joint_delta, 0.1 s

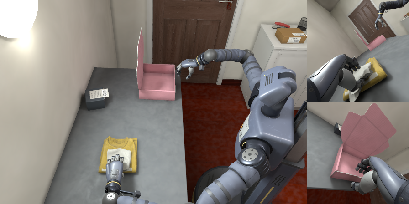R joints 90 70 -69 122 65 -78 52, 524 -287 965, 17 0 -98, 98 1 17, 39, tips 15 20 124, 21 74 125, 4 74 125, -13 75 122, -28 76 109. L joints 57 54 -44 52 141 -77 -85, 621 362 859, 26 -59 -76, -31 70 -65, 34, tips 15 -23 124, 21 -72 125, 4 -72 125, -13 -70 121, -28 -72 110. Torso joints 534. Base. Camera 255 853 1879, 27 -66 -70, -92 -39 1

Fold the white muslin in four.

R500500500500500500500499t500500500i500499500m500499500r500500500l500500500 L512488498480493493498492t500496500i500504500m500504500r500504500l500504500 B500500500
